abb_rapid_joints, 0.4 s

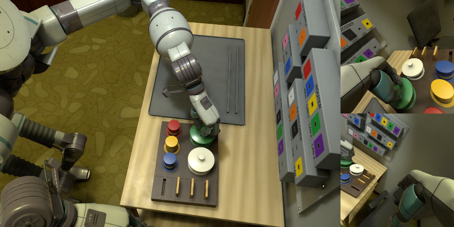R joints 43 103 19 127 -87 74 -138, 576 -395 321, 0 0 -100, 100 0 0, 119, tips 21 -14 152, 30 130 154, 6 130 155. L joints 132 42 -96 107 75 -52 33, 778 29 102, 0 -3 -100, -79 62 -2, 11, tips 22 -39 153, 34 -67 155, 9 -73 155. Torso joints 284. Base. Camera 727 -524 1060, -7 54 -84, 99 12 -1
T_ROB_R: MoveAbsJ [43.5,103.4,18.6,126.9,-87.5,73.8,-137.9], vmax, fine, tool0;
T_ROB_R: g_MoveTo 119.0;
T_ROB_R: Set_thumb [21.3,-13.6,151.9];
T_ROB_R: Set_index [30.0,129.6,153.6];
T_ROB_R: Set_middle [5.7,130.3,154.5];
T_ROB_L: MoveAbsJ [132.1,42.0,-96.5,106.6,74.9,-52.4,33.4], vmax, fine, tool0;
T_ROB_L: g_MoveTo 10.5;
T_ROB_L: Set_thumb [22.3,-39.2,153.3];
T_ROB_L: Set_index [33.8,-67.1,154.8];
T_ROB_L: Set_middle [8.9,-73.1,154.9];
Set_torso [283.7];
Set_base [0.0,0.0,0.0];

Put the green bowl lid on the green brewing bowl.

T_ROB_L: MoveAbsJ [131.6,42.0,-96.5,106.7,74.3,-52.2,33.6], vmax, fine, tool0;
T_ROB_L: g_MoveTo 0.0;
T_ROB_L: Set_thumb [21.4,-47.5,151.2];
T_ROB_L: Set_index [33.3,-64.7,153.7];
T_ROB_L: Set_middle [8.5,-66.2,152.0];
Set_base [0.0,0.2,0.0];
